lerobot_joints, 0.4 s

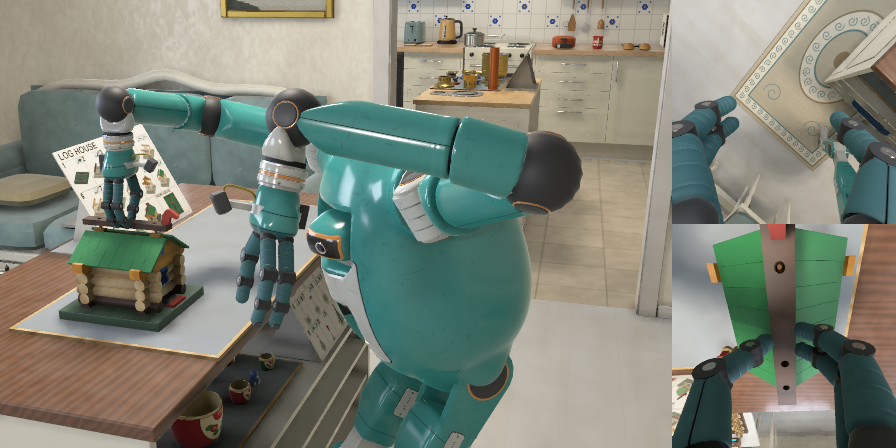R joints 88 79 -50 102 98 -102 -7, 483 -306 205, -1 1 -100, 61 79 0, 19, tips 0 -19 145, 12 18 147, -12 18 147. L joints 82 114 -40 125 -77 89 -50, 395 397 285, 29 13 -95, 3 -99 -12, 93, tips 0 56 146, 12 -55 147, -12 -54 147. Torso joints 436. Base. Camera 612 1266 669, -33 -89 -30, -94 35 -1
{"right_j1.pos": 88.2, "right_j2.pos": 78.6, "right_j3.pos": -50.0, "right_j4.pos": 101.6, "right_j5.pos": 97.9, "right_j6.pos": -102.3, "right_j7.pos": -7.1, "right_grip.pos": 15, "right_thumb_x.pos": 0.0, "right_thumb_y.pos": -18.6, "right_thumb_z.pos": 145.4, "right_index_x.pos": 11.5, "right_index_y.pos": 17.7, "right_index_z.pos": 146.6, "right_middle_x.pos": -11.5, "right_middle_y.pos": 17.6, "right_middle_z.pos": 146.7, "left_j1.pos": 82.1, "left_j2.pos": 113.8, "left_j3.pos": -40.1, "left_j4.pos": 124.8, "left_j5.pos": -76.7, "left_j6.pos": 89.2, "left_j7.pos": -50.0, "left_grip.pos": 74, "left_thumb_x.pos": 0.0, "left_thumb_y.pos": 56.0, "left_thumb_z.pos": 145.8, "left_index_x.pos": 11.5, "left_index_y.pos": -54.5, "left_index_z.pos": 146.9, "left_middle_x.pos": -11.5, "left_middle_y.pos": -54.4, "left_middle_z.pos": 147.0, "t1.pos": 436.0, "forward.pos": 0.0, "left.pos": 0.0, "turn_left.pos": 0.0}

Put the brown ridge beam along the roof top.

{"right_j1.pos": 87.0, "right_j2.pos": 78.7, "right_j3.pos": -50.2, "right_j4.pos": 102.1, "right_j5.pos": 97.1, "right_j6.pos": -101.1, "right_j7.pos": -7.2, "right_grip.pos": 3, "right_thumb_x.pos": 0.0, "right_thumb_y.pos": -7.3, "right_thumb_z.pos": 141.6, "right_index_x.pos": 11.5, "right_index_y.pos": 8.9, "right_index_z.pos": 143.7, "right_middle_x.pos": -11.5, "right_middle_y.pos": 8.8, "right_middle_z.pos": 143.8, "left_j1.pos": 82.1, "left_j2.pos": 113.8, "left_j3.pos": -40.1, "left_j4.pos": 124.8, "left_j5.pos": -76.7, "left_j6.pos": 89.2, "left_j7.pos": -50.0, "left_grip.pos": 74, "left_thumb_x.pos": 0.0, "left_thumb_y.pos": 56.7, "left_thumb_z.pos": 145.7, "left_index_x.pos": 11.5, "left_index_y.pos": -54.9, "left_index_z.pos": 146.9, "left_middle_x.pos": -11.5, "left_middle_y.pos": -54.8, "left_middle_z.pos": 147.0, "t1.pos": 436.0, "forward.pos": -0.1, "left.pos": -0.2, "turn_left.pos": 0.0}
